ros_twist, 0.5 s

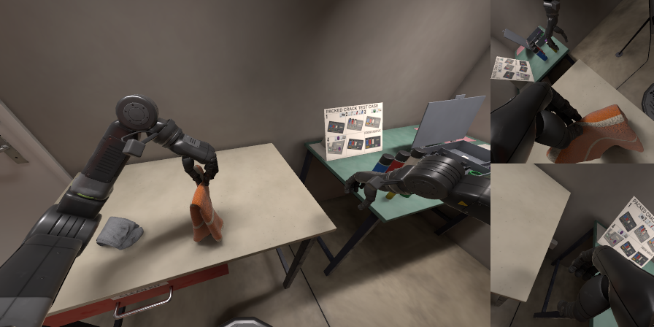R 441 -374 280, 1 0 -100, 100 9 1, 50, tips 15 14 124, 21 79 126, 4 79 125, -12 80 122, -28 82 110. L 423 106 388, 0 0 -100, -9 100 0, 3, tips 16 -34 124, 22 -52 126, 3 -51 126, -13 -48 122, -28 -49 109. Base. Camera 94 -3 712, 78 -1 -63, -2 -100 0

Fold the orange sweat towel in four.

right_twist: {linear: {x: 0.000, y: 0.001, z: 0.000}, angular: {x: 0.00, y: 0.00, z: 0.00}}
right_gripper: {position: 0.050}
right_thumb: {thumb_x: 0.000, thumb_y: 0.000, thumb_z: 0.000}
right_index: {index_x: 0.000, index_y: 0.000, index_z: 0.000}
right_middle: {middle_x: 0.000, middle_y: 0.000, middle_z: 0.000}
right_ring: {ring_x: 0.000, ring_y: 0.000, ring_z: 0.000}
right_little: {little_x: 0.000, little_y: 0.000, little_z: 0.000}
left_twist: {linear: {x: 0.013, y: -0.051, z: -0.036}, angular: {x: 0.00, y: 0.00, z: 0.00}}
left_gripper: {position: 0.000}
left_thumb: {thumb_x: 0.000, thumb_y: 0.000, thumb_z: 0.000}
left_index: {index_x: 0.000, index_y: 0.000, index_z: 0.000}
left_middle: {middle_x: 0.000, middle_y: 0.000, middle_z: 0.000}
left_ring: {ring_x: 0.000, ring_y: 0.000, ring_z: 0.000}
left_little: {little_x: 0.000, little_y: 0.000, little_z: 0.000}
cmd_vel: {linear: {x: 0.000, y: 0.000}, angular: {z: 0.000}}
